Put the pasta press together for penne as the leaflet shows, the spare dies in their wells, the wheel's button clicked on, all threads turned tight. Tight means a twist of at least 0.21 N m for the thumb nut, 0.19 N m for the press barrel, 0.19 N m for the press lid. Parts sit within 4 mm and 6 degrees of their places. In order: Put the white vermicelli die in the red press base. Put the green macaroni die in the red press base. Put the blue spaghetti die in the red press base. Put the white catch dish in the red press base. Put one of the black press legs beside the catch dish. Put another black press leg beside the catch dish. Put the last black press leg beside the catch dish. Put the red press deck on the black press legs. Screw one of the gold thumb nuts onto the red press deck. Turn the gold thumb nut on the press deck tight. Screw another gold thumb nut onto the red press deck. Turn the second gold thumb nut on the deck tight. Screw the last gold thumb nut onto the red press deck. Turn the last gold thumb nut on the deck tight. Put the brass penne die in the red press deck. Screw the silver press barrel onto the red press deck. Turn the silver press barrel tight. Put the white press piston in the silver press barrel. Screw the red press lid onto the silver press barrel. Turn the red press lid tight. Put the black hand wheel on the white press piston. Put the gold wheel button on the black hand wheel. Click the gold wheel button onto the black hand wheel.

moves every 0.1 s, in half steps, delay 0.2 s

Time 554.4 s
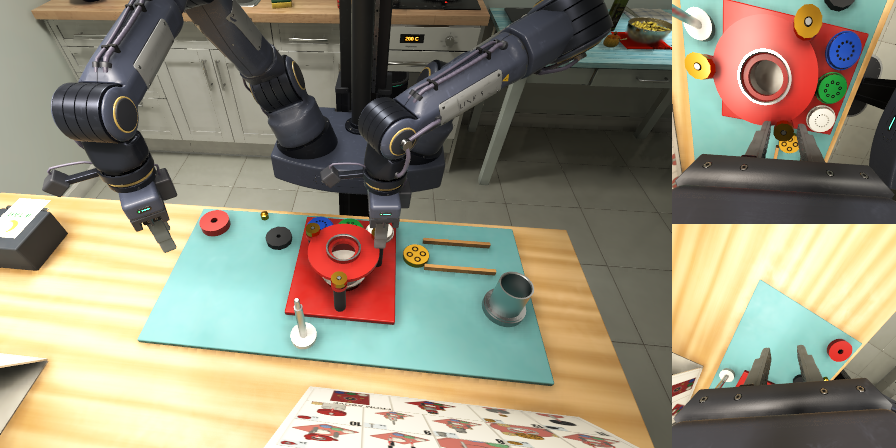C547 R425614347500600500452500588037e435537423 L515630360500600500480500598037e582548395

L502498502500382500500
L502498502500382500500e483482513
L502500502500382500500
L500500502500382500500
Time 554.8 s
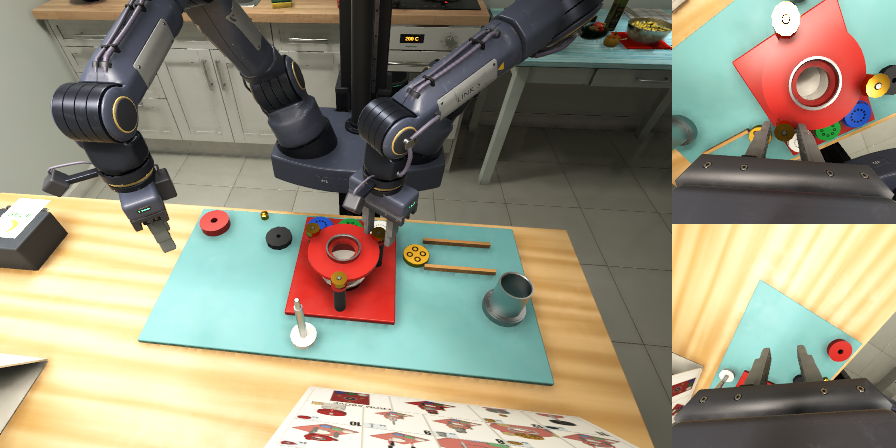C547 R425614347500600500452500588037e435536423 L515630360500600500413500549037e578543399

L500498502500380500500
L500498502500382500500e481486515
L502498502500390500477
L502500502500428500500
